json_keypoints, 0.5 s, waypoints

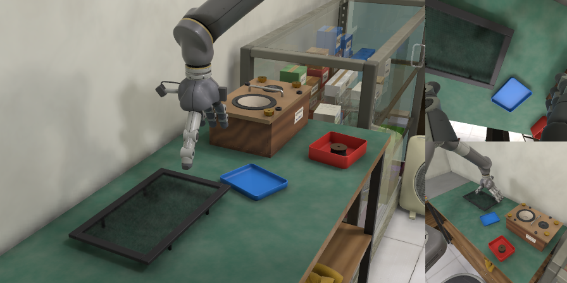R 699 61 132, -1 -2 -100, 0 -100 2, 152, tips 0 -119 156, 30 118 160, 0 118 160, -30 118 160. Base. Camera 378 1218 683, 22 -88 -41, -97 -24 -1
{"arm": {"points": [700.6, 63.4, 252.0, 699.3, 146.9, 130.1, 699.4, -25.4, 133.9], "thumb": [0.0, -119.1, 155.7], "index": [30.3, 118.4, 160.1], "middle": [0.0, 118.4, 160.3], "ring": [-30.3, 118.2, 160.2]}, "base": [0.0, 0.0, 0.000]}

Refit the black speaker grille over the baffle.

{"arm": {"points": [751.1, 170.9, 218.2, 685.4, 225.5, 97.7, 817.7, 115.2, 98.7], "thumb": [0.0, -119.4, 155.4], "index": [30.3, 118.2, 160.3], "middle": [0.0, 118.7, 160.1], "ring": [-30.3, 118.5, 160.0]}, "base": [-0.3, 0.0, 0.000]}
